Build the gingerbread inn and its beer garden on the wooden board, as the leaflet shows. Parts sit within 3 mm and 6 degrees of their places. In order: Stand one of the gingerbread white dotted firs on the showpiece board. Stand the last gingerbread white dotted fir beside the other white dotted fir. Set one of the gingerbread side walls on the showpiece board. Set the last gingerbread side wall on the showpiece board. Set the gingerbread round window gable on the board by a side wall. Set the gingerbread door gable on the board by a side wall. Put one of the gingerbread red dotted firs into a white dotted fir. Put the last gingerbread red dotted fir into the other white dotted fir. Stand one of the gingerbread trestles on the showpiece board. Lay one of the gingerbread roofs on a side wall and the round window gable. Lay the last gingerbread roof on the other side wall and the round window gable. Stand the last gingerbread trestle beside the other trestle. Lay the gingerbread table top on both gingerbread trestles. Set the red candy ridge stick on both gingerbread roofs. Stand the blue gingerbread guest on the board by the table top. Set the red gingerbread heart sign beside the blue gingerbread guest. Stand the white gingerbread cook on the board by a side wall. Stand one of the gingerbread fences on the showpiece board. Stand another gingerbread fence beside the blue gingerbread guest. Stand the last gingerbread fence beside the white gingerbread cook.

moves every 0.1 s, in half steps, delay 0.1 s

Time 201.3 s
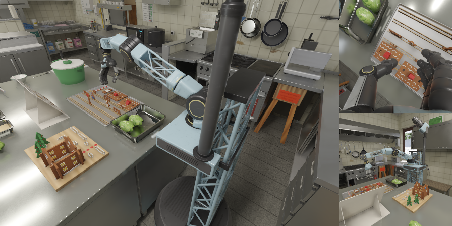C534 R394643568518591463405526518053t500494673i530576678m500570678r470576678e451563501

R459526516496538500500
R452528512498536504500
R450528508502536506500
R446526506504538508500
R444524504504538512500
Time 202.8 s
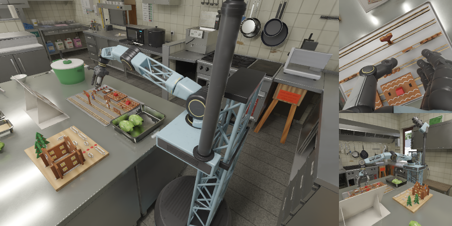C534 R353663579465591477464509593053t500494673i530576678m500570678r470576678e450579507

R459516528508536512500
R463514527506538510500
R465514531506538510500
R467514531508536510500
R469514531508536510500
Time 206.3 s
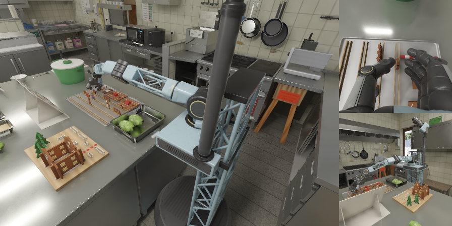C534 R332678606451577541563498577023t500487676i530537680m500534678r470538680e437594492

Rr500490498
Rr500490498
Rr500491498
Rr500491497
Rr500491497
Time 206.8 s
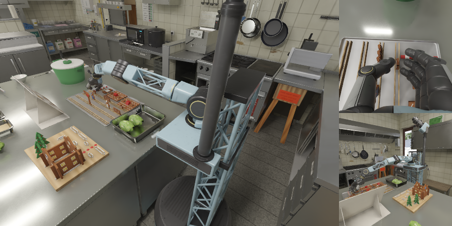C534 R332678606451577541563498577022t500487676i530533678m500532678r470523677e437594492

Rr500491497
Rr500491496
Rr500491496
Rr500491496
Rr500492496
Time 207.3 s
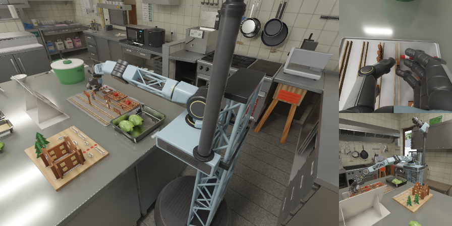C534 R332678606451577541563498577022t500487676i530533678m500532678r470510671e437594492

Rr500492496
Rr500492495
Rr500492495
Rr500492495
Rr500492495
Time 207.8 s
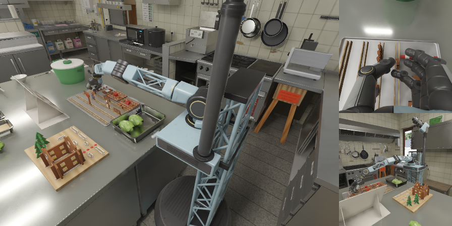C534 R332678606451577541563498577022t500487676i530533678m500532678r470498664e437594492

Rr500493495
Rr500493494
Rr500493494
Rr500493494
Rr500495495
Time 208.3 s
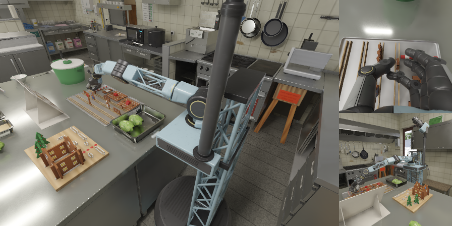C534 R332678606451577541563498577022t500487676i530533678m500532678r470487656e437594492

Rr500496496
Rr500498496
hold
R502506502r500499497
R502516502r500499497
R502528504r500499497
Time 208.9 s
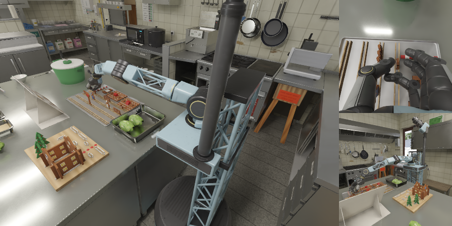C534 R332679607451577541563498577022t500487676i530533678m500532678r470482650e438594492

R502536502r500499497
R504532504
R506518508
R508506510r500500499
hold
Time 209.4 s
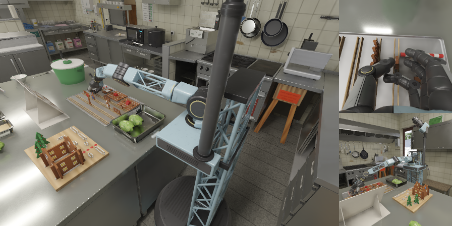C534 R333686608451577541563498577022t500487676i530533678m500532678r470481646e438599494

hold
hold
hold
Rm500496501
hold
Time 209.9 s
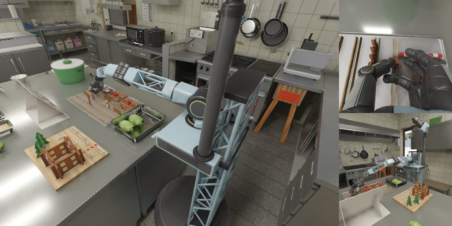C534 R334686608451577541563498577022t500487676i530533678m500532678r470481645e438599495

Rm500496501
Rm500496501
Rm500496501
Rm500496501
Rm500495500
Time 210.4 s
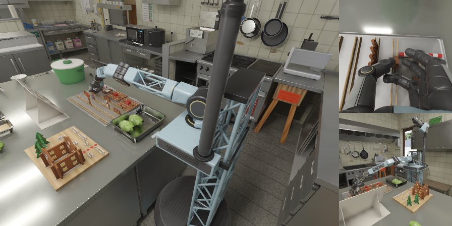C534 R334686608451577541563498577016t500487676i530533678m500527680r470481645e438599495

Rm500494500
Rm500494499
Rm500494499
Rm500493499
Rm500494499
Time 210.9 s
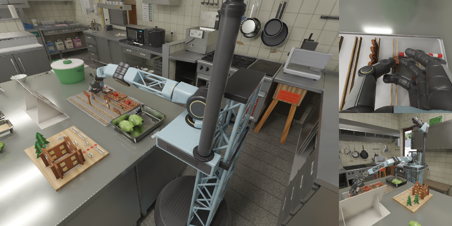C534 R334686608451577541563498577008t500488676i530533678m500519679r470481645e438599495

Rm500494499
Rm500493499
hold
Rt500502500m500493498
Rm500491497
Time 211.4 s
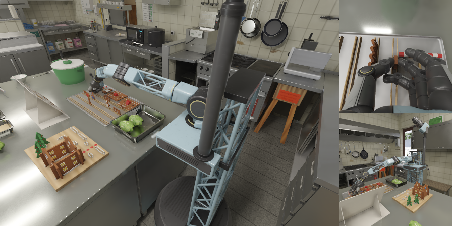C534 R334686608451577541563498577005t500486676i530533678m500514679r470481645e438599495

Rt500505499m500491496
R500498500t500506498m500491496
R500490500
R500476500
R500460500
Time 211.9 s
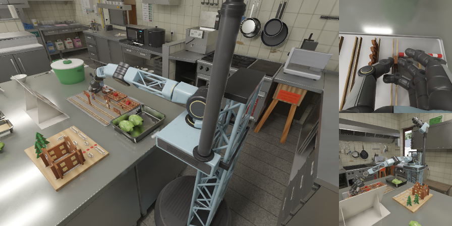C534 R334685608451577541563498577004t500486677i530533678m500513679r470481645e438598495

R502450500
R502456500
R500470498e496488490
R498486500
hold
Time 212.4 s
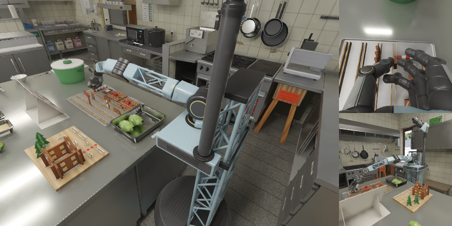C534 R334675609451577541563498577003t500486677i530533678m500513679r470481645e438592493

hold
R500480498
R498460492500498500500
R495438472500492500500
R492434450500484498500
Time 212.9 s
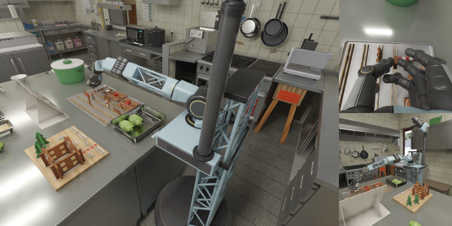C534 R333670608451577541563498578003t500486677i530533678m500513679r470481645e438589492

R485442425500478500500
R480464407500472500500
R480484399500468498500e506432462
R484496397498468498500e509442468
R486504394498468498500e509448476
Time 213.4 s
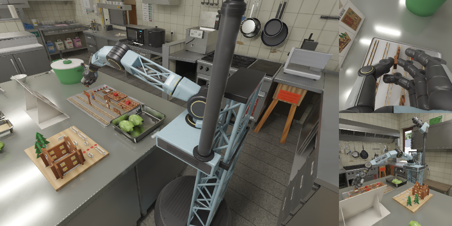C534 R329658587443576530544497590003t500486677i530533678m500513679r470481645e439567482

R488506394498468500500e511452480
R488510394498468500500
R490512394498468498500
R494514396498468498500
R496514396498468500500
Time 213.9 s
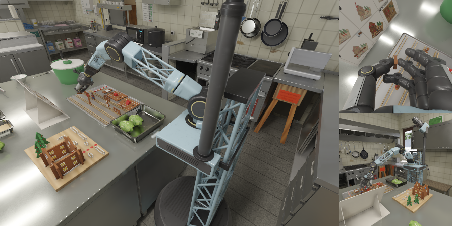C534 R326660557437577512516498599003t500486677i530533678m500513679r470481645e442554475

R496512396498468500500e505478486
R498512396498468498500
R500514394498468498500
R504514396498468498500
R506514396498468498500
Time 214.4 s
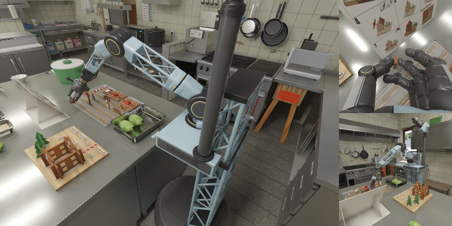C534 R325664528437577493487498599003t500486677i530533678m500513679r470481645e444547471

R506512396498466500500e499490484
R508512396498466500500
R510514396498468498500
R512514397498468498500
R514514397498468498500
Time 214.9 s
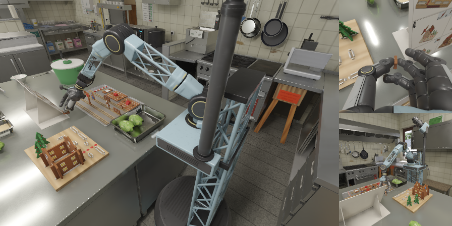C534 R327667498442577474457498590003t500486677i530533678m500513679r470481645e445543466

R516512397498468500500
R518512395498466500500e493498474
R518512399498466498500
R520518405500468498500
R519522421500474500500
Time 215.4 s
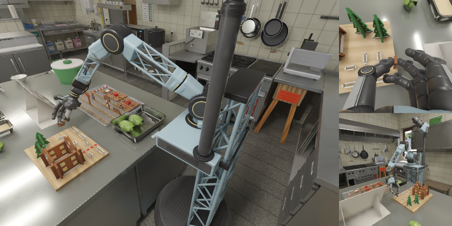C534 R332671470453577457432499573003t500486677i530533678m500513679r470481645e444542460

R514522441498480500500
R509524466498488498500
R503524486
R502514496500498500500
hold
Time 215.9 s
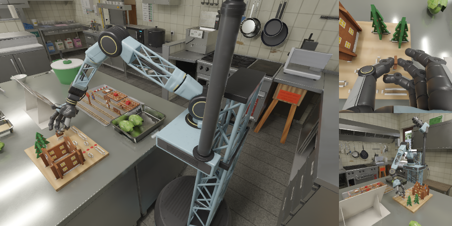C534 R336677456460577450422500562003t500486677i530533678m500513679r470481645e442545458

hold
hold
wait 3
R500500500500500502500
R502502498502500504500
R504502498504500506500
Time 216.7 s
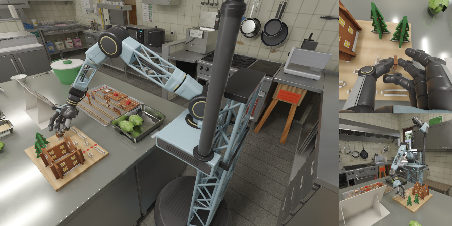C534 R336678456460577450421499562003t500486677i530533678m500513679r470481645e441545458

R504504496506502506500
R504510498506502504500
R502514500
R500516500500500502500
R500514500500500502500
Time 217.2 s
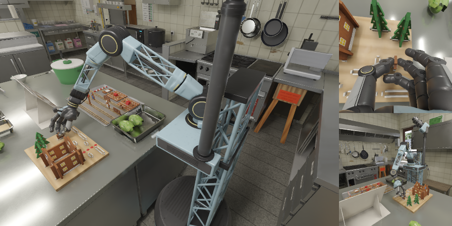C534 R336681455457577454422493562003t500486677i530533678m500513679r470481645e442544458

hold
Rt500502499m500497499
Rt500503498m500495498e498502492
Rt500504497m500493497
Rt500505496m500491496
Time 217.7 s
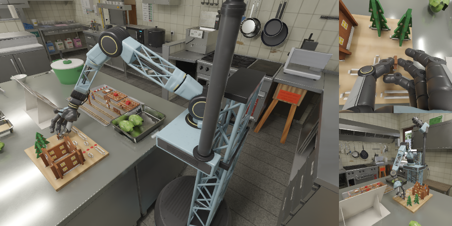C534 R336682455456577454422493562004t500486676i530533678m500513679r470481645e442545458

Rt500506496
Rt500507497m500491496
hold
Rt500495500m500504500
Rt500492500m500504499
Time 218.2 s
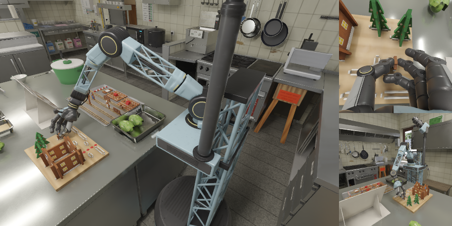C534 R336682455456577454422493562003t500486675i530533678m500513678r470481645e442545458

Rt500494499m500504499
Rt500495500m500505500
Rt500498501m500506501
Rt500499501
Rt500500501
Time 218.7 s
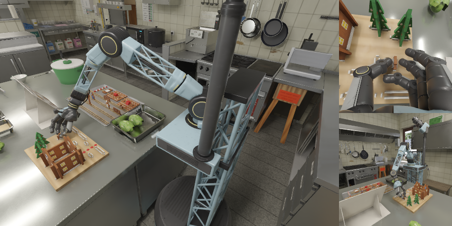C534 R336682455456577454422493562018t500479675i530533678m500520678r470481645e442545458

Rm500502500
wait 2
R500486500t500493500i500493500m500503499r500537529
R502468504t500490500i500496500m500507500r500541530
R507448518502500498500t500487500i500501500m500510500r500539523
R513438537504500496500t500490500i500505500m500509500r500528509
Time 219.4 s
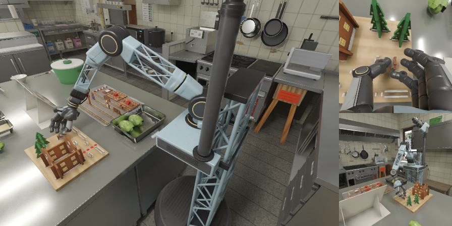C534 R337679455456577454422493562027t500475676i530529678m500525678r470505669e443543458

R523452565506500494500
R530474589510500490500e510488506
R532494601510500490500r500504501e502500510
R534500599510500490500t500499500
R536504601510500490500
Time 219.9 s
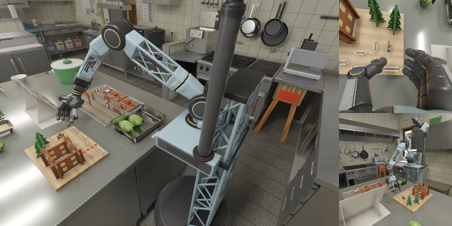C534 R343669474461582459422494562045t500465676i530534678m500534678r470533678e447537459

R534504603512500490500
R534506601512500490500
R534504599512500490500e495516518
R536502601510500488500e493520516
R534502597510500490500
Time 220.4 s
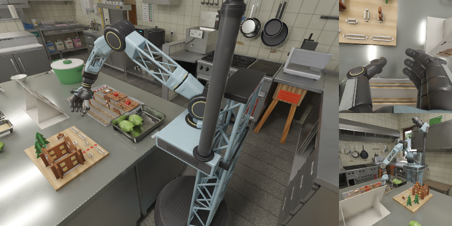C534 R352670502469589468421495561046t500465676i530534678m500534678r470533678e447540466

R534504599512502490500
R536500601512502490500
R536498599512500490500
R536502599510500490500e495528528
R536500601510500490500
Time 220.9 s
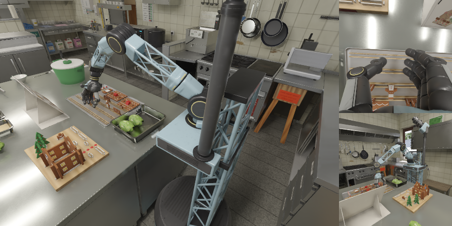C534 R362671530478595477421497561046t500464676i530534678m500534678r470533678e446545474

R534500599512500490500
R536498599512502492500
R536498599512502492500
R536496601512500490500e499540538
R536496599510500490500e499544538
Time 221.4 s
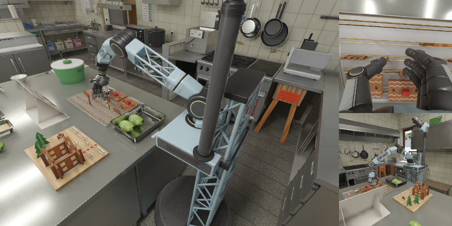C534 R372670557487598486421498562046t500464676i530534678m500534678r470533678e446554484

R536498599510500490500
R536500599512502490500
R536506597512502492500
R534510589510500492500
R527520575508500494500
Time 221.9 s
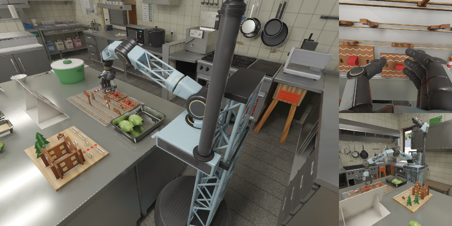C534 R382670584496600495422500562046t500464676i530534678m500534678r470533678e448566497

R518528555506500496500
R511530532506500498500
R504524512
R502512502502500500500
hold
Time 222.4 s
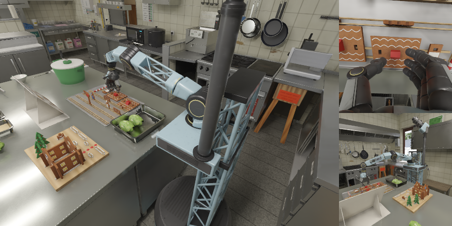C534 R386677597500600500422500562046t500464676i530534678m500534678r470533678e449577505

R500500500
hold
hold
R500508500
R500518500
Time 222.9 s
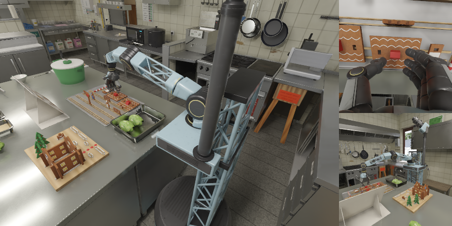C534 R386678598500600500422500562046t500464676i530534678m500534678r470533678e449577505

R500528500
R500530498
R500526498
R500518500
hold
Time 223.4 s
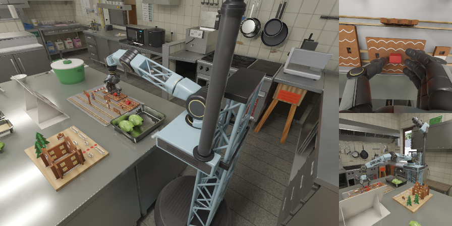C534 R386685597500600500422500562046t500464676i530534678m500534678r470533678e449581506

R500500500
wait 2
Rt500502500i500499500m500499500r500499500
Rt500505500i500495500m500495500r500495500
Rt500509500i500492500m500492500r500492500
Rt500511500i500489500m500489500r500489500
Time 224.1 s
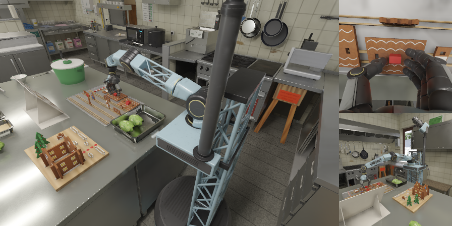C534 R386685597500600500422500562043t500466676i530532678m500532678r470532678e449581506

Rt500502500i500499500m500499500r500499500
Rt500508497i500497499m500497499r500497499
Rt500515494i500495498m500494498r500495498
Rt500521492i500490497m500490497r500490497
Rt500518493m500489496
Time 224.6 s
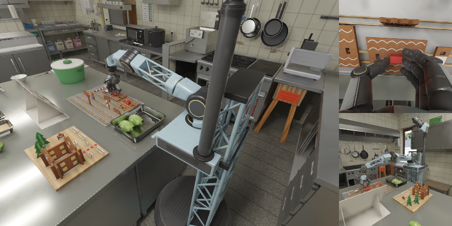C534 R386685597500600500422500562028t500475675i530524677m500527678r470524677e449581506

Rt500517494i500492498m500484496r500493498
Rm500480495r500495499
hold
Ri500498500m500479495r500497500
Rt500514495r500499500
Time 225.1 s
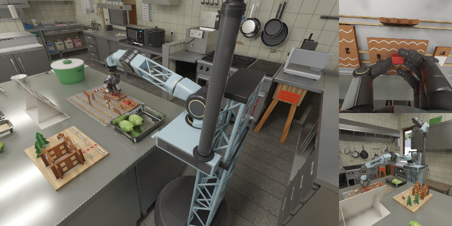C534 R386685597500600501422500562026t500480674i530513674m500529678r470513674e449581506

R500492500t500513496m500480495
R502482500t500512496i500500501r500501501e496498496
R502466496t500511496i500501501m500484496r500502501
R502458492t500508497i500502501m500484496
R502460492502498500500t500506498i500503501m500485496r500503501
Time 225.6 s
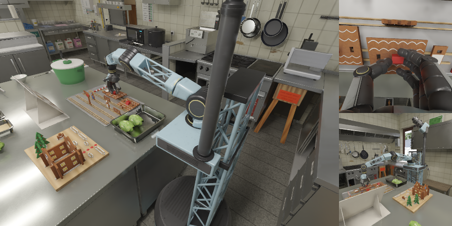C534 R386680597500600500422500562026t500480675i530513675m500530679r470513675e448579504

R500472492t500504499i500503501m500486497r500503501
R500486492500498498500t500504499i500503501r500503501
R500496498t500504499
Ri500502500
Rt500504498r500502500
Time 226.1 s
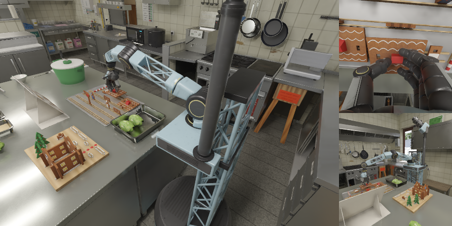C534 R386675596501600501421500561027t500478676i530517676m500528679r470516676e448574502

Ri500502500
Rm500488496
Rt500507498i500500501m500487496r500499500e508492506
Rt500510497i500498500m500486496r500498500e517486515
R502496500t500512496i500497499m500486495r500497499
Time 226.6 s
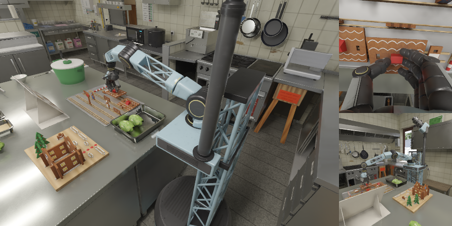C534 R386675595501600501421500561027t500476676i530518677m500527679r470518676e449574503

R502486490502498502500r500498500
R501476472504494502500t500510497
R504460446506488500500t500509497
R507454424510482500500t500508497m500487496r500501500
R508456406512480502500t500507498i500501501
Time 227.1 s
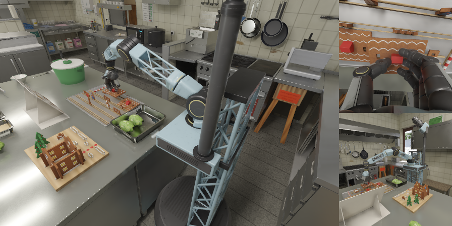C534 R387670588500600505417497556027t500478675i530516676m500528679r470515676e449563497

R508462396514478501500
R508470394514476499500m500486496
R506476392514476499500t500507498
R504476390514476499500
R506476390514476499500t500506498
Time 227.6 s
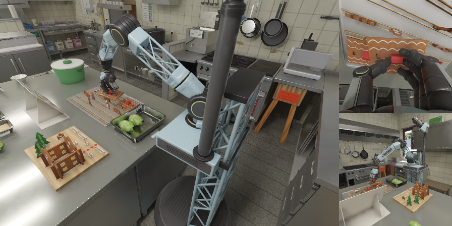C534 R389661560495598518407489535027t500477676i530517677m500528679r470516676e452535471

R504476390512476500500m500487496r500501501
R502478392512476500500
R502476392514476499500
R500476392514476499500i500501500
R500476392512478500500t500506498
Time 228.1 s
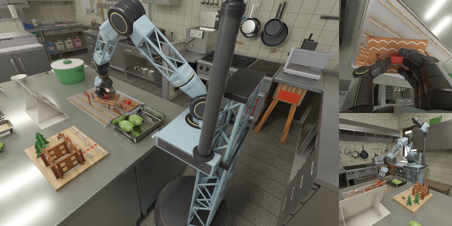C534 R390655530488595529402485511027t500477676i530517677m500527679r470518677e460518447

R500476394512478500500
R500476394514478501500
R498476396514478501500e539472426
R498476396512478500500e544472442
R496476396512478500500e546472448
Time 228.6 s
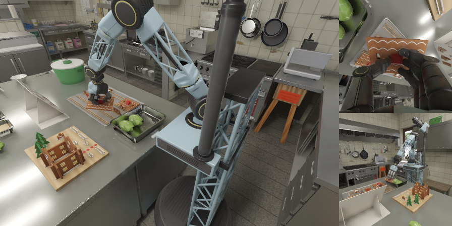C534 R389648501480591537402483488027t500477676i530518677m500527679r470518677e471508425

R496476392512478502500e546474448
R496476392512480502500e544478448
R498476394512480500500e544480452
R496476394512478500500e544482460
R496476394514478501500e543484466
